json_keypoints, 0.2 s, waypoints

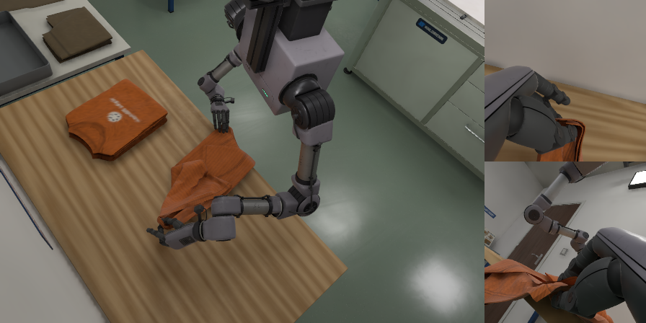R 62 -152 15, 24 83 -50, 14 48 87, 0, tips 15 36 126, 21 50 125, 5 52 127, -11 49 122, -28 48 109. L 495 234 208, 19 -83 -52, -91 -35 23, 13, tips 17 -44 123, 25 -94 128, 5 -51 128, -13 -69 122, -37 -90 109. Base. Camera 648 695 1362, -36 -42 -84, -88 44 16
{"right": {"points": [32.9, -252.0, 75.0, 60.8, -156.9, 6.6, 63.5, -147.3, 24.0], "thumb": [14.8, 35.8, 125.7], "index": [20.6, 49.7, 125.4], "middle": [5.0, 52.0, 127.5], "ring": [-10.9, 48.6, 121.9], "little": [-28.3, 48.1, 109.3]}, "left": {"points": [472.2, 333.6, 270.9, 480.3, 227.9, 212.3, 510.3, 239.6, 204.7], "thumb": [17.1, -44.4, 123.1], "index": [24.7, -93.9, 127.7], "middle": [5.0, -51.1, 127.5], "ring": [-12.7, -68.8, 121.5], "little": [-37.1, -89.8, 108.8]}, "base": [0.0, 0.0, 0.000]}

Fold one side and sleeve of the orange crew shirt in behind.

{"right": {"points": [33.2, -252.2, 74.7, 60.9, -157.0, 6.3, 63.7, -147.5, 23.7], "thumb": [18.8, 70.6, 109.9], "index": [19.6, 31.4, 117.3], "middle": [5.0, 39.7, 120.3], "ring": [-10.3, 47.6, 122.1]}, "left": {"points": [493.6, 330.1, 247.6, 507.4, 226.9, 187.3, 525.0, 234.5, 181.5], "thumb": [16.3, -51.8, 120.2], "index": [25.3, -95.7, 127.2], "middle": [5.0, -43.0, 123.4], "little": [-37.5, -89.7, 109.0]}, "base": [0.2, 0.0, 0.000]}
